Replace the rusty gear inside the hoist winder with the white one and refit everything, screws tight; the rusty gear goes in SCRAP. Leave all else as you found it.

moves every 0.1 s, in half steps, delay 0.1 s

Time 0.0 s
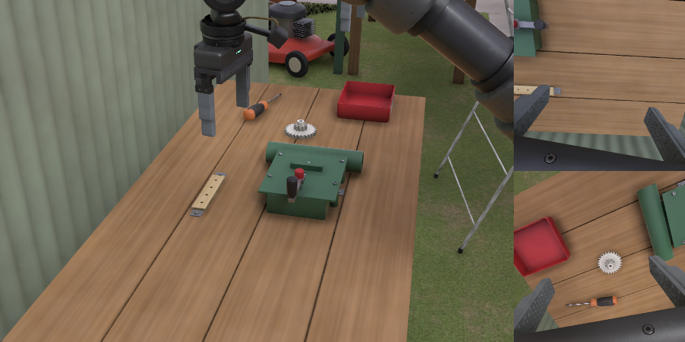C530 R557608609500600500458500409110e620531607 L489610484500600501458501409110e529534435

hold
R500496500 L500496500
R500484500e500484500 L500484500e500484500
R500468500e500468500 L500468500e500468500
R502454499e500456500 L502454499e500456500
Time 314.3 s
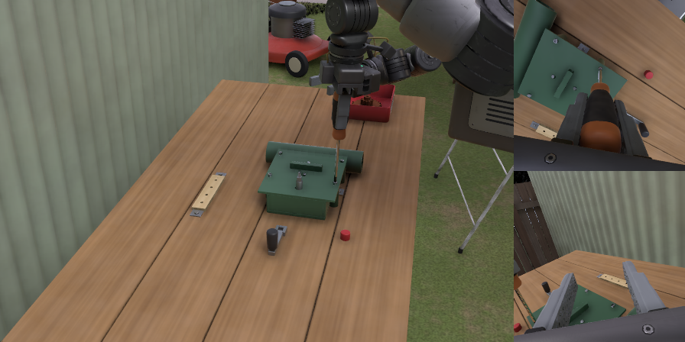C530 R536634579416500446446500584054e640597639 L541635532495600500498500400029e511526499

L501502501499606499500
L501496499499556499500
L501490499499498499500
L501490499500442500500
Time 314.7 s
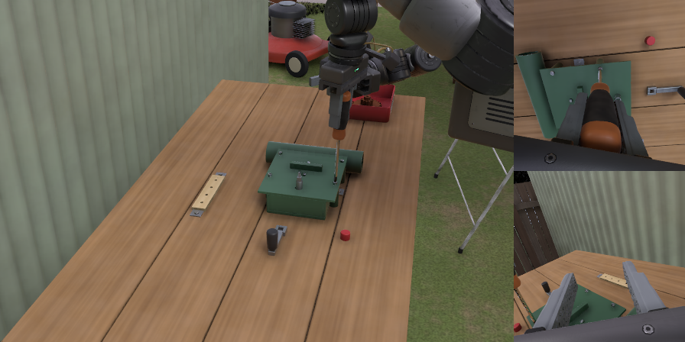C530 R535634579416500446446500584054e640597639 L541634532496600502446500416029e511524498

L500494500500406500500e501502501
L500498497501390499500
L499500499500386500500
L499500499501386501500e497508503
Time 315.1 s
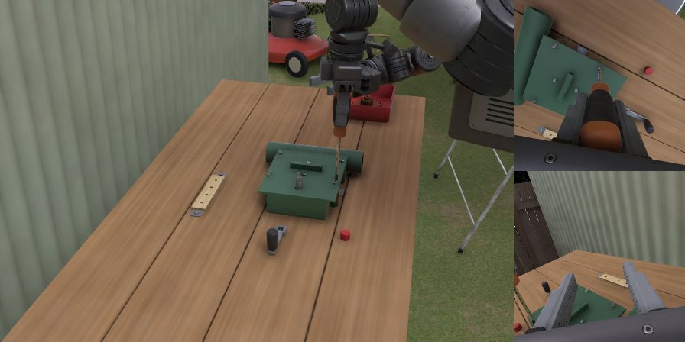C530 R536634579416500446446500584054e640597639 L541633532496600499510500401029e510524498

L501500499501386501500
L501500499500386500500
L501500499501386499500e490512496
L501500499501386501500
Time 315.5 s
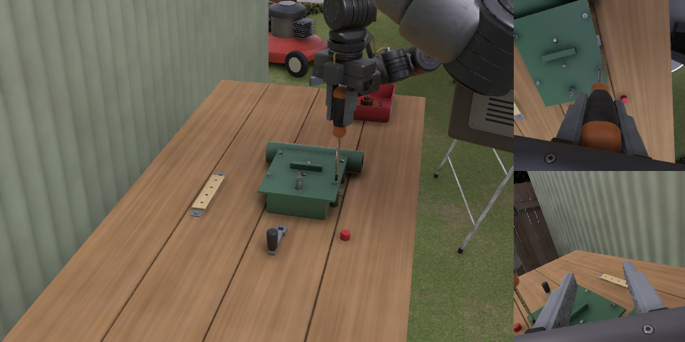C530 R536634579416500446446500584054e640597639 L541633532498600496581500441029e509527498

L501500499500384500500
L503500500500386500500
L500498500501386501500
L500500500501386501500e487510490
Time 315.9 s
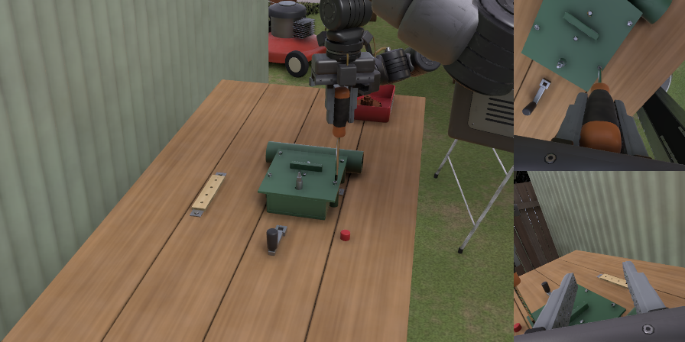C530 R535634579416500446446500584054e640597639 L542633532501600496598500520029e506530497

L500500500501386499500
L503500500501386499500
L501498501500386500500
L500498500500384500500e489512492
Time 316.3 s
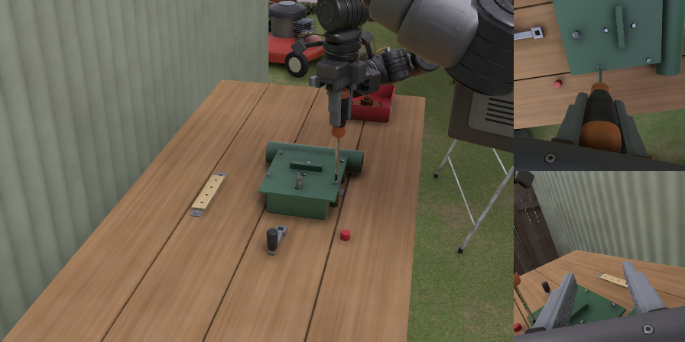C530 R535634579416500446446500584054e640597639 L542634532504600498551500586029e503533494

L500500500500386500500
L500500500500386500500
L501500501500386500500e494508497
L499500501500386500500
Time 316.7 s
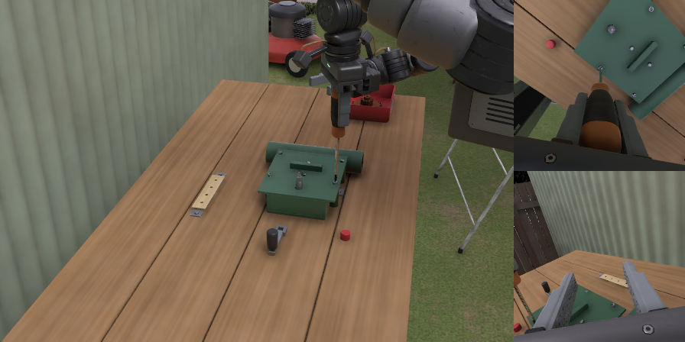C530 R535634579416500446446500584054e640597639 L542633532504600501469500595029e500537493

L500500500500394500500
L500506500500432500500
L500512500500474500500
L500510500
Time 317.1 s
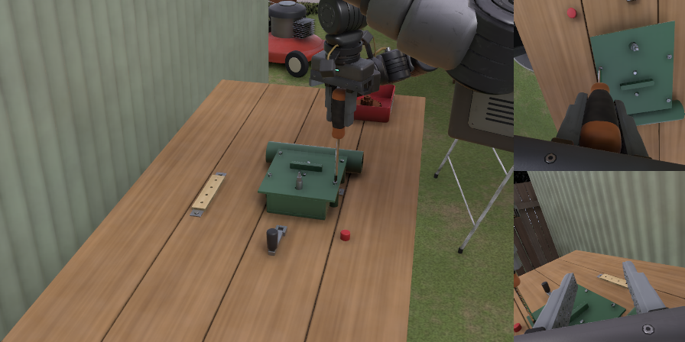C530 R535634579416500446446500584054e640597639 L542634532502600503420500561029e500539493

hold
hold
L501504499500546500500e503494500
L501504499499592499500
L501504499499614499500
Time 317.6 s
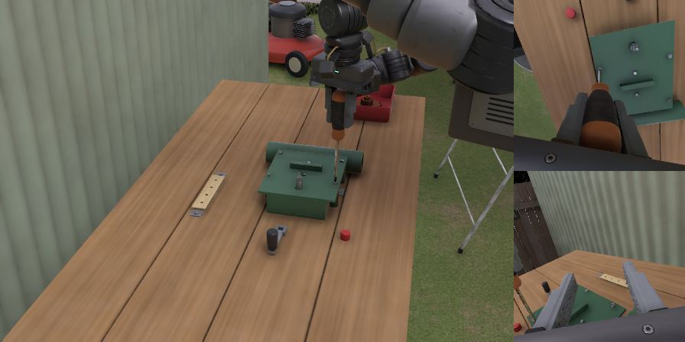C530 R535634579416500446446500584054e640597639 L542635532502600503427500569029e500539493

L501504499499618499500e506492506
L501504499500618500500
L500504497500618500500
L500504497499616499500e511486508
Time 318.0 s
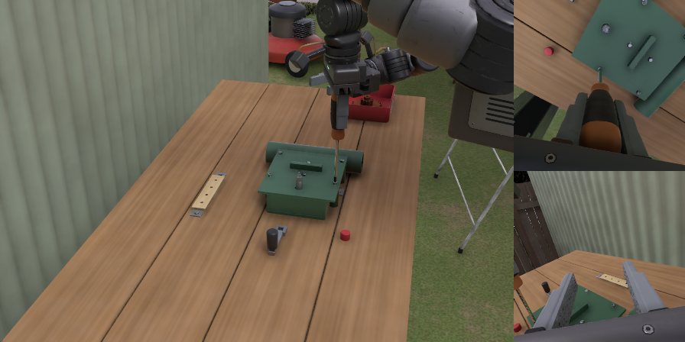C530 R535634579416500446446500584054e640597639 L542635532503600500502500600029e501536494

L499504499499616499500
L501504499499616499500
L501504499500616500500e514486511
L501504499499618499500
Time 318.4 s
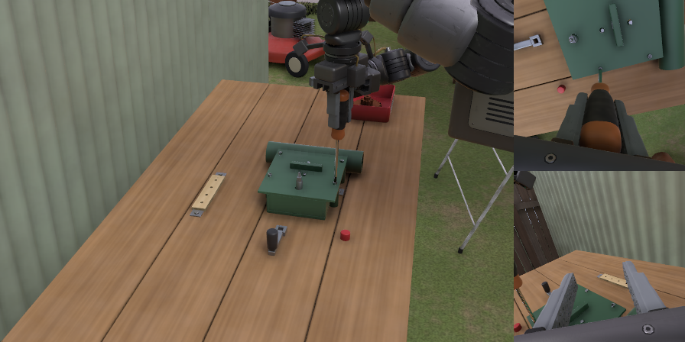C530 R535634579416500446446500584054e640597639 L542635532503600497568500574029e504534496

L499504499499616499500
L499504499500616497500e514484505
L499504499500618497500
L500504500499616499500
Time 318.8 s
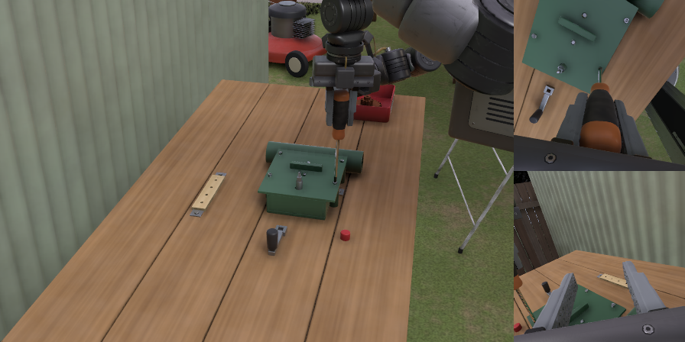C530 R536634579416500446446500584054e640597639 L541635532499600496600501499029e507530498

L501504501499616499500
L501504501499616499500
L500504500499618499500e509488503
L500504500499618499500
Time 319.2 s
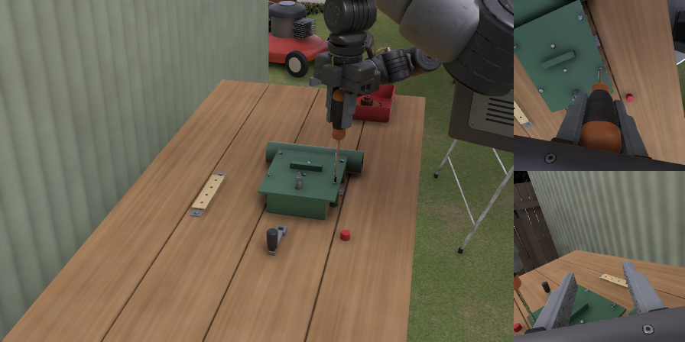C530 R535634579416500446446500584054e640597639 L541635532496600497566500425029e510527499

L501504499499616499500
L501504501499616499500
L500502500499608499500e503492497
L501496499499558499500
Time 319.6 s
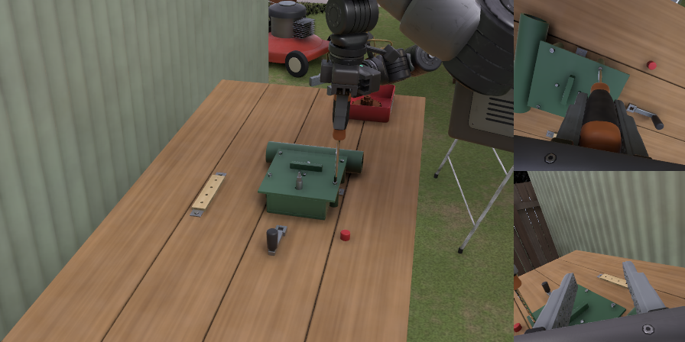C530 R536634579416500446446500584054e640597639 L541635532495600501479500402029e511525499

L501490499499498499500
L501490499499442499500
L500494500500404500500
L500500497501388501500e500506503
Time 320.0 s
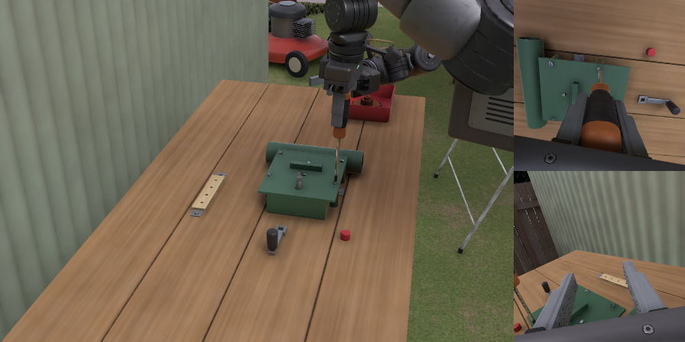C530 R535634579416500446446500584054e640597639 L541634532496600501464500407029e511524498

L499500499501386501500
L500500500500386500500
L501498499501386499500
L501500499501386501500e489512497
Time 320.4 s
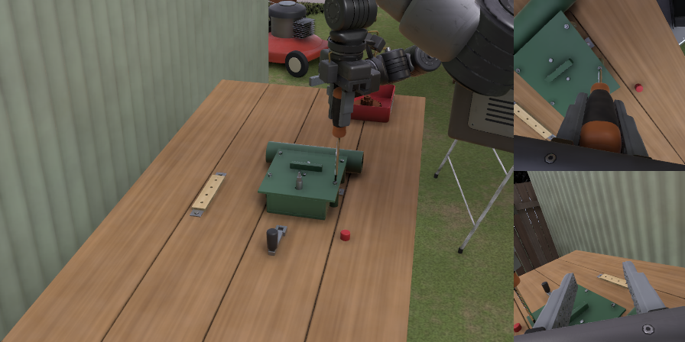C530 R535634579416500446446500584054e640597639 L541634532497600497551499414029e510526498

L501500499501386501500
L501500499500386500500e489512495
L501500499501386499500
L500500500500386500500
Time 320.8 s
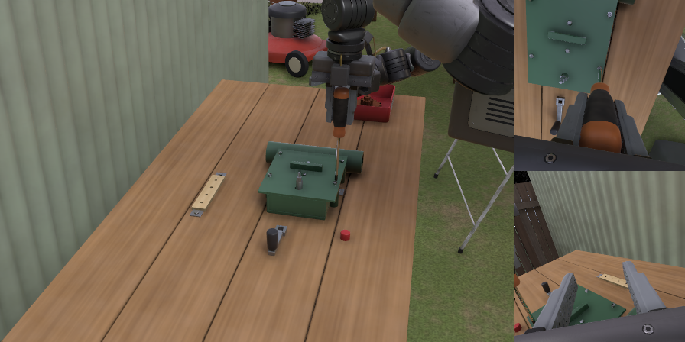C530 R535634579416500446446500584054e640597639 L541634532499600496598500480029e507529497

L500500500500386500500e486514492
L501498501500386500500
L503498500501386501500
L503500500500386500500e487514490
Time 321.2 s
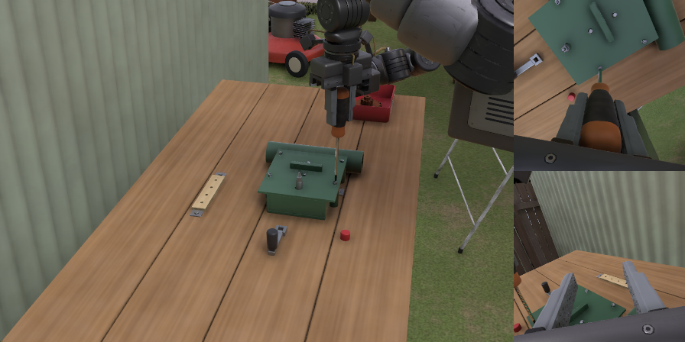C530 R535634579416500446446500584054e640597639 L541634532503600497580500559029e504532495

L500500500500386500500
L499500501500386500500
L501500501500388500500e490510493
L500500500500386500500
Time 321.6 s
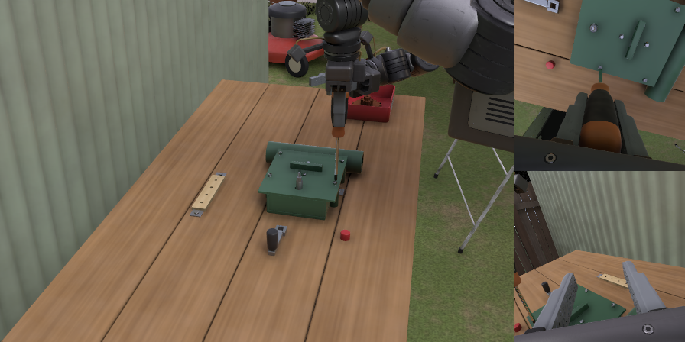C530 R535634579416500446446500584054e640597639 L542634532504600499520500598029e501535493

L500498500501386501500
L500498500501386501500e496508499
L500500500500392500500
L501508501501430499500
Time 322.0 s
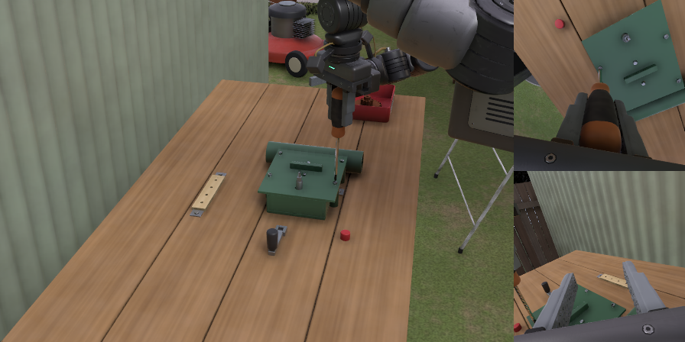C530 R535634579416500446446500584054e640597639 L542634532503600503441500581029e500537493

L500514500
L499510499500496500500
hold
hold
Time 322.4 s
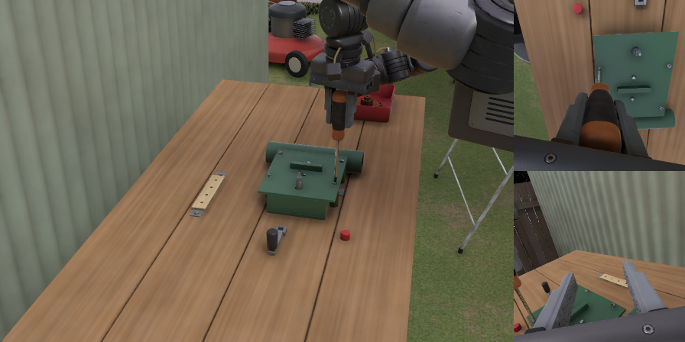C530 R535634579416500446446500584054e640597639 L542635532502600504414500550029e499539493

L500504500500548500500e503494500
L501504499499594499500
L501504499499614499500
L501504499500616500500
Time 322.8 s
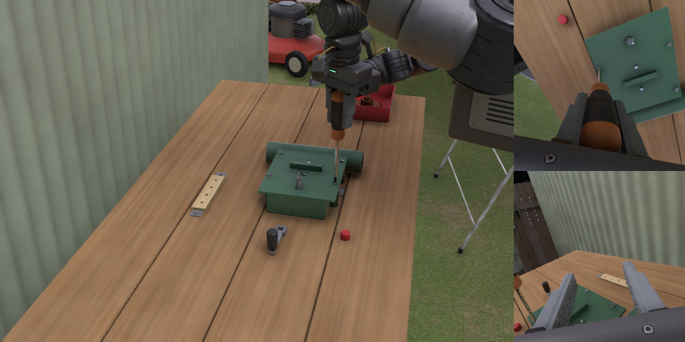C530 R535634579416500446446500584054e640597639 L542635532503600502442500581029e500538493

L501504499500616500500e510488507
L501504499500616500500
L501504499499618499500
L500504500499616499500
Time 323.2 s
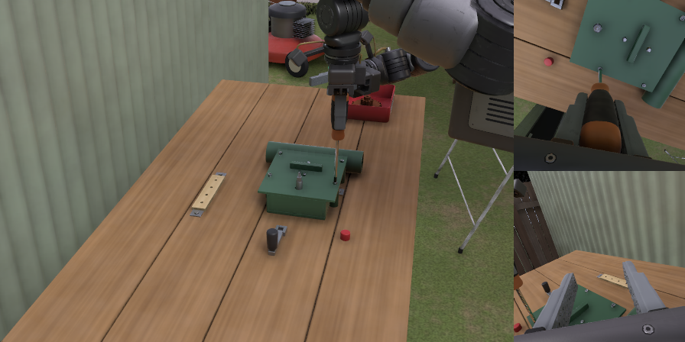C530 R535634579416500446446500584054e640597639 L542635532503600500511500599029e502536494

L500504500499616499500e513486510
L500504497500616497500
L500504497501616499500
L501504499500616500500e514486511
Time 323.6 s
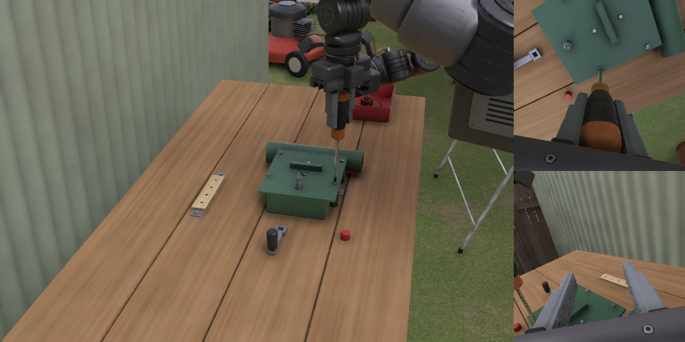C530 R536634579416500446446500584054e640597639 L541635532502600496587500550029e504533496

L500504500499616499500
L500504500499618499500e516484510
L500504500499616499500
L500504500499618499500
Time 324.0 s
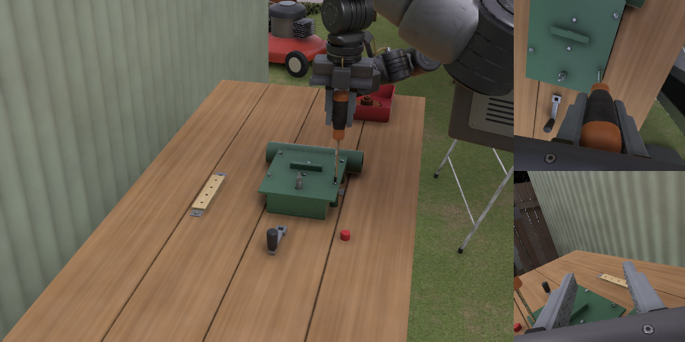C530 R535634579416500446446500584054e640597639 L541635532498600496595501469029e508530498

L500504500499618499500e510488504
L500504500499616499500
L500504500499614499500
L500504500499618499500e506490500
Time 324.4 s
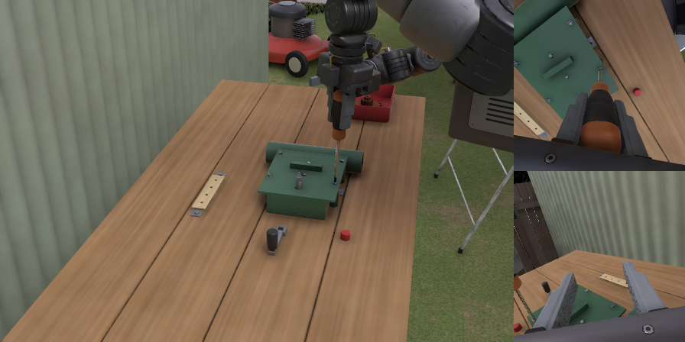C530 R536634579416500446446500584054e640597639 L541635532496600498550501414029e510527499

L500504500499618499500
L500502500499606499500
L500496500499556499500
L501490499499498499500
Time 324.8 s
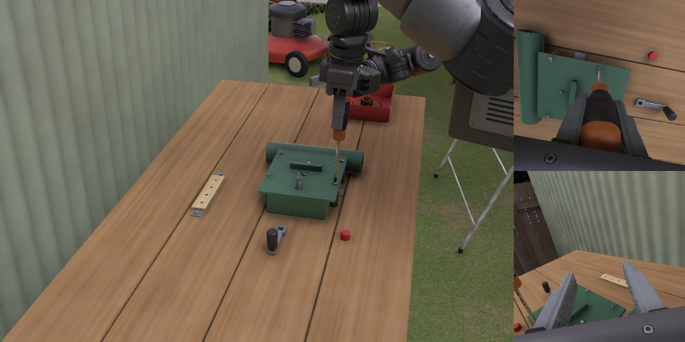C530 R536634579416500446446500584054e640597639 L541635532496600502471500404029e511524499

L501490499499442499500e506492500
L501494499500404500500
L501498499501390501500
L500500500501386501500
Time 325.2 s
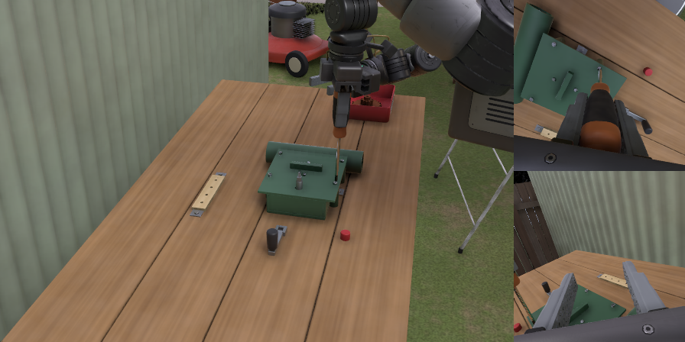C530 R536634579416500446446500584054e640597639 L541634532496600499513500401029e511524498

L499502499500388500500
L501500499501386499500e491512497
L501500499500386500500
L501498499500386500500
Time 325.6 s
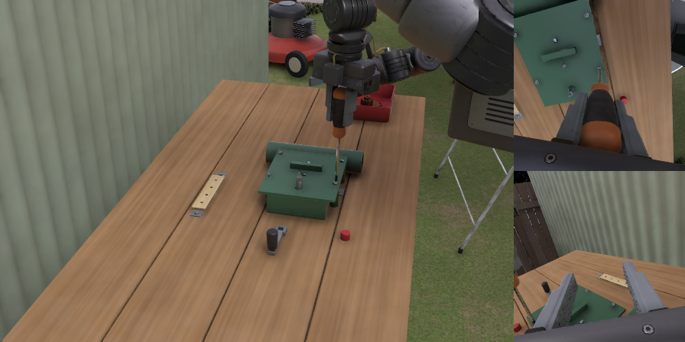C530 R535634579416500446446500584054e640597639 L541634532498600497582500443029e509527498

L501500499501386501500
L500500500501386501500e486512492
L500500500500386500500
L503498500500386500500
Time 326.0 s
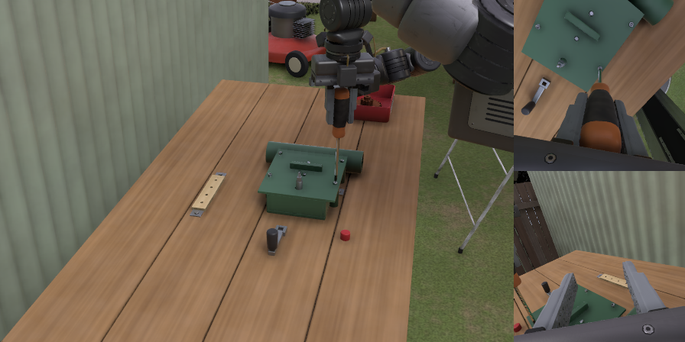C530 R535634579416500446446500584054e640597639 L541634532501600496597500523029e506530497

L503500500500386500500e487512490
L500500500500386500500
L500500500500386500500
L500500500501386501500
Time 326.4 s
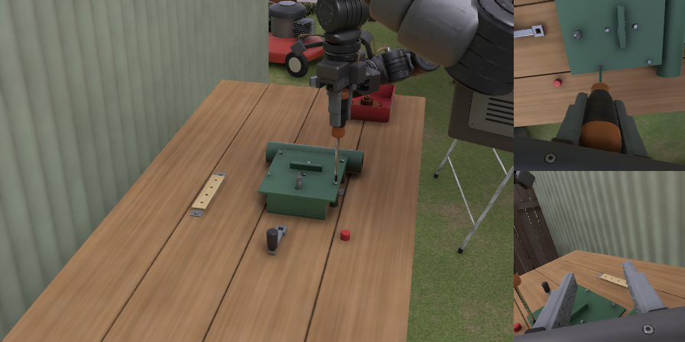C530 R535634579416500446446500584054e640597639 L542634532504600498549500587029e503533495

L501500501501386501500e490510493
L501498501500386500500
L500498500500386500500
L500500500501386499500e496506496
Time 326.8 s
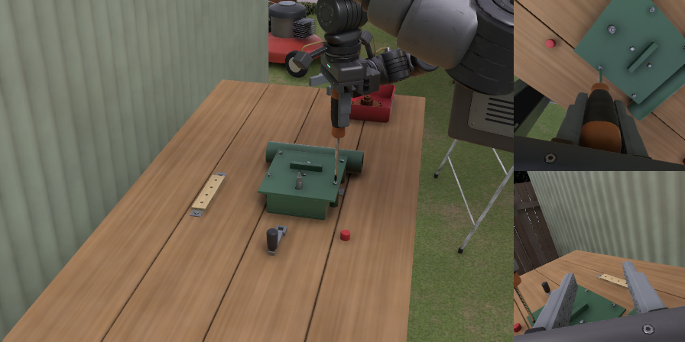C530 R535634579416500446446500584054e640597639 L542634532504600501478500598029e501536493

L499500501501384499500
L499500501500392500500
L500506500500432500500
L501512499500476500500
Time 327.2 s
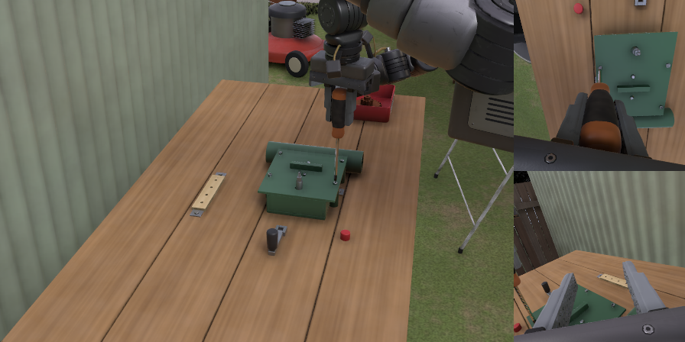C530 R535634579416500446446500584054e640597639 L541634532502600504411500545029e500538493

L500510500500496500500
hold
hold
L501504499500546500500
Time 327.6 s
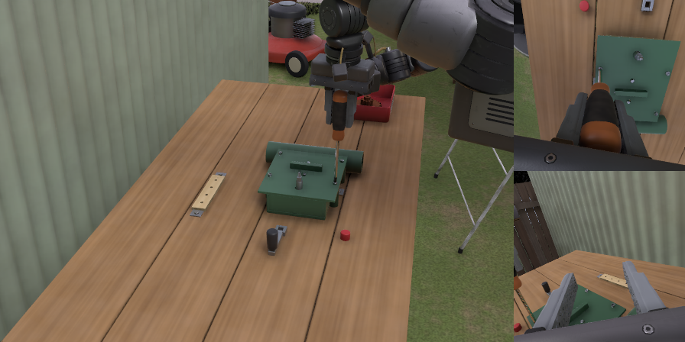C530 R535634579416500446446500584054e640597639 L542635532501600504408500540029e500539493

L501504499500594500500e500496497
L501504499499614499500
L500504500499616499500
L501504499500618500500e504492504
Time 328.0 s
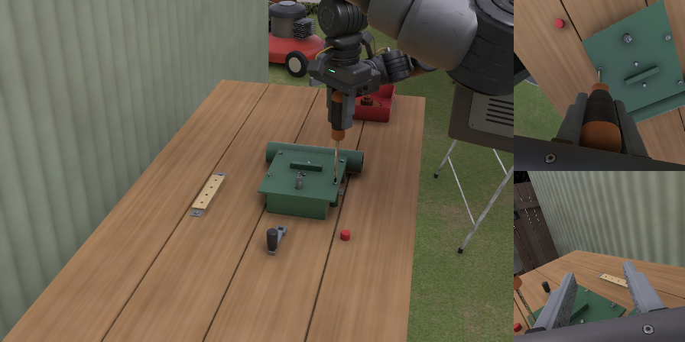C530 R535634579416500446446500584054e640597639 L542635532503600502441500581029e500538493

L500504497500616500500
L501504499500616500500e510486507
L500504500499616499500
L500504500499616499500
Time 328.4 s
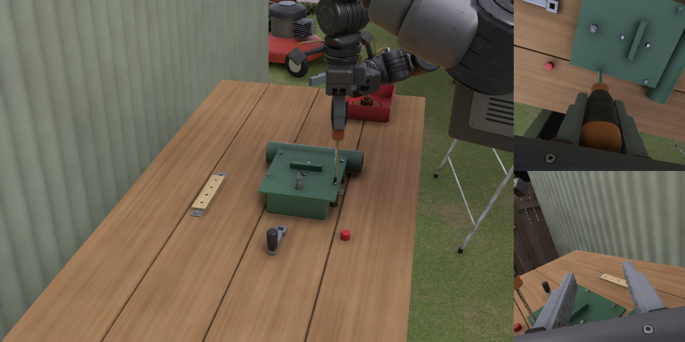C530 R535634579416500446446500584054e640597639 L542635532503600499530500595029e502535494

L499504499500618497500e513486510
L500504497501616499500
L501504499501616499500
L500504500499616499500
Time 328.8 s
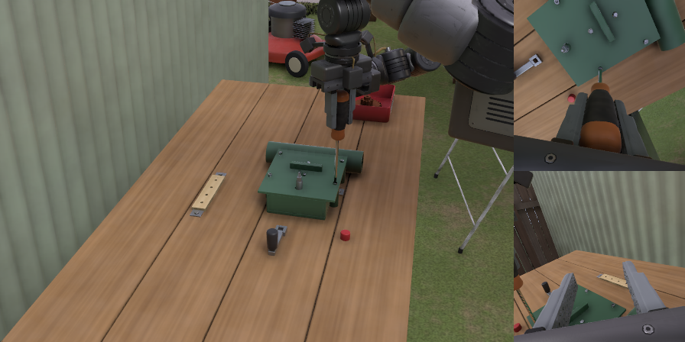C530 R535634579416500446446500584054e640597639 L541635532501600497591500542029e505532496

L500504500499618499500e517486511
L500504500499616499500
L500504500499616499500
L500504500499616499500
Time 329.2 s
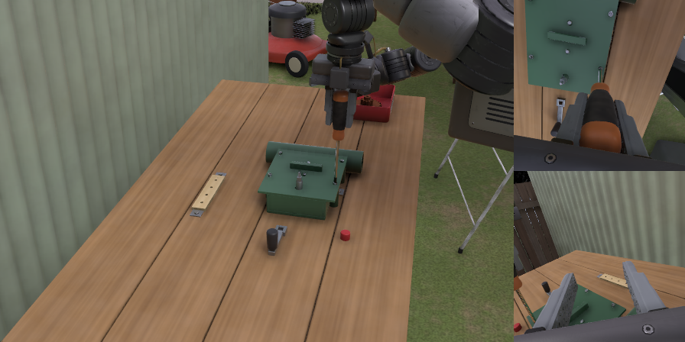C530 R536634579416500446446500584054e640597639 L541635532497600496592501460029e508529499

L500504500500616497500e510488501
L500504500499616499500
L501504501499616499500
L501504501499618499500
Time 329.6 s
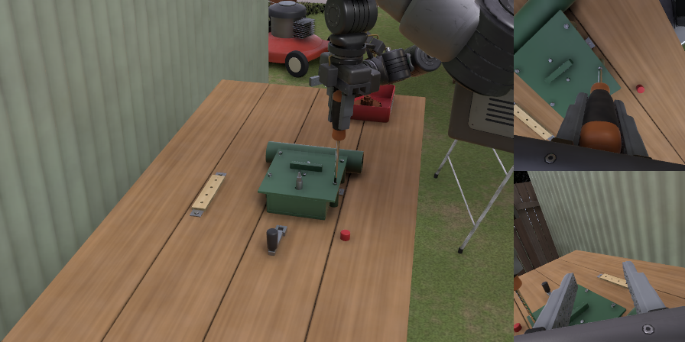C530 R535634579416500446446500584054e640597639 L541635532496600499542501409029e511526499

L500502500499606499500e504490499
L501496499499558499500
L501490499499498499500
L501490499499442499500
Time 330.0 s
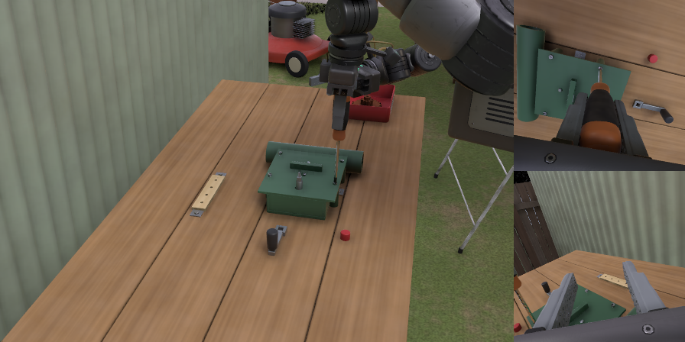C530 R535634579416500446446500584054e640597639 L541635532495600501477500403029e512524499

L500494497500404500500
L501500499501388501500e496508501
L500500500501386501500
L500500500501386499500
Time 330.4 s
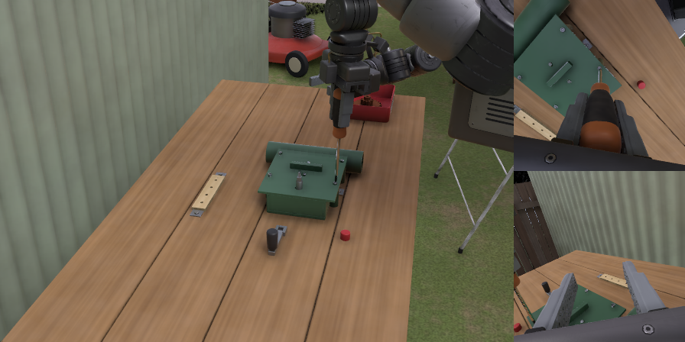C530 R535634579416500446446500584054e640597639 L541634532496600498534500406029e511525499

L501500499501386499500
L500500497500386500500e490510496
L501500499500386500500
L503498500501386501500
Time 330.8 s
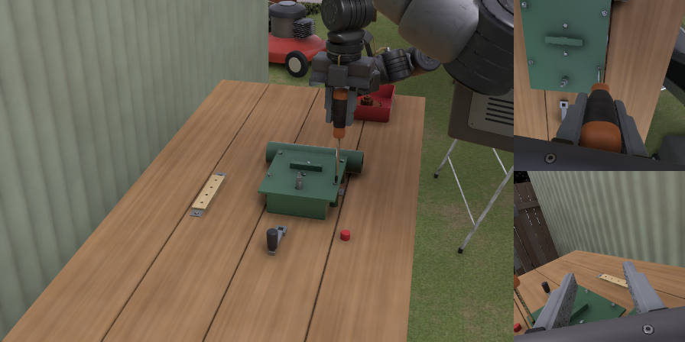C530 R535634579416500446446500584054e640597639 L541634532499600496596499472029e508528498

L503500500501386501500
L500500500500384500500e487512490
L500500500500386500500
L500498500500386500500
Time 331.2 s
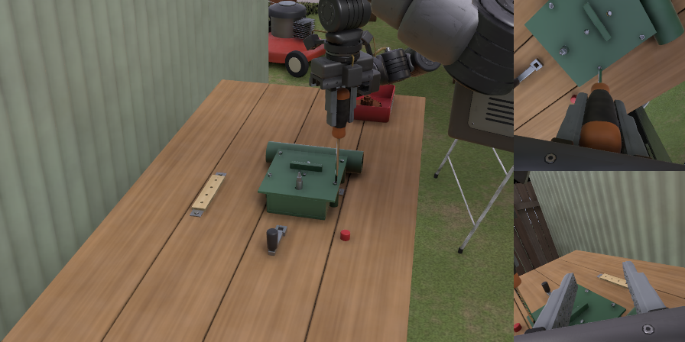C530 R535634579416500446446500584054e640597639 L542634532502600496590500543029e505531496

L501498501500386500500
L501500501500386500500e489512492
L500500500500386500500
L500500500501386501500
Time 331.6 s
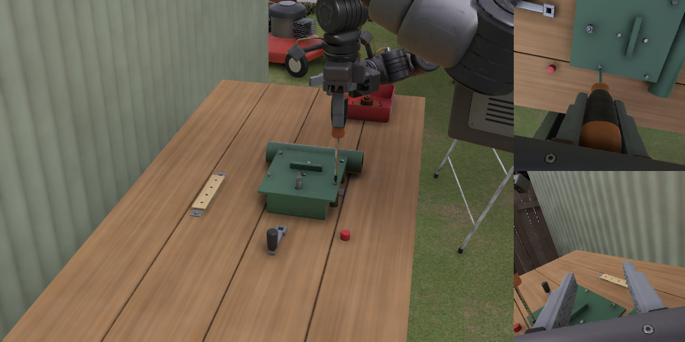C530 R535634579416500446446500584054e640597639 L542634532504600499519500598029e502534494

L501500501501384501500
L500500500500386500500e494508497
L500498500501386499500
L500498500501386499500
